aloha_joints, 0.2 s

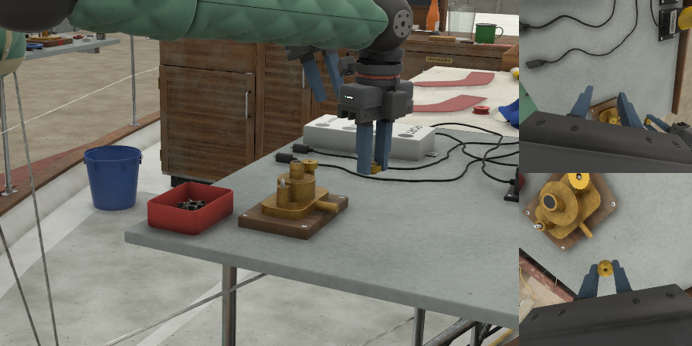R joints 80 26 -91 82 -98 83 -91, 872 -24 104, 0 0 -100, 53 85 0, 25. L joints 76 48 -84 116 -120 81 -54, 751 188 164, 36 -4 -93, 78 -54 32, 44. Torso joints 770. Camera 1072 -1118 424, -31 90 -29, 94 33 2
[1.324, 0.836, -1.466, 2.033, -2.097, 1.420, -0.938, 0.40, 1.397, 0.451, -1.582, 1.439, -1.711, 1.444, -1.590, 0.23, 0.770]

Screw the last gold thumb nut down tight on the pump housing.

[1.324, 0.836, -1.466, 2.033, -2.097, 1.420, -0.939, 0.40, 1.410, 0.521, -1.601, 1.552, -1.703, 1.440, -1.998, 0.00, 0.770]
